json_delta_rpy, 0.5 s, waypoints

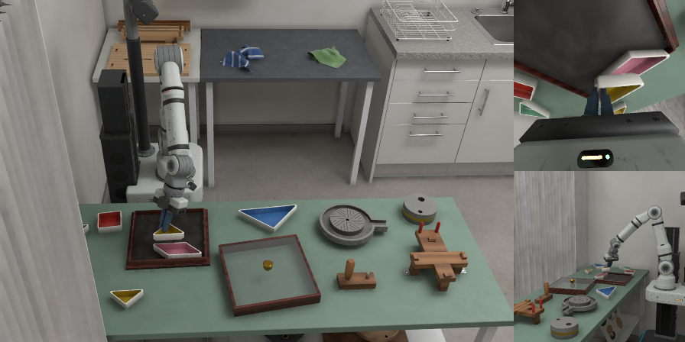R 45 -452 99, -28 -33 -90, 76 -65 1, 4. Base. Camera 212 -1860 1419, 8 79 -61, 100 -7 3

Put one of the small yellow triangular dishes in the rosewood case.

{"arm": {"position": {"x": -4.8, "y": 21.9, "z": -21.5}, "rotation": {"roll": 0.4, "pitch": 0.0, "yaw": -2.3}, "grip": 0.00}}
